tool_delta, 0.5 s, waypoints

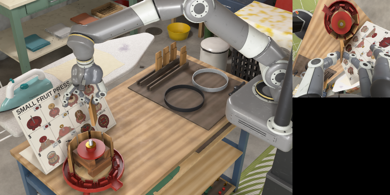R -211 930 1205, 2 100 10, -99 0 13, 2, tips 0 -13 175, 30 94 176, 0 13 178, -30 98 175. Base. Camera 1266, 0 61 79, 100 0 0

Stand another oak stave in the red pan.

R630528510489499417498t500511495i500500500m500481491r500500500
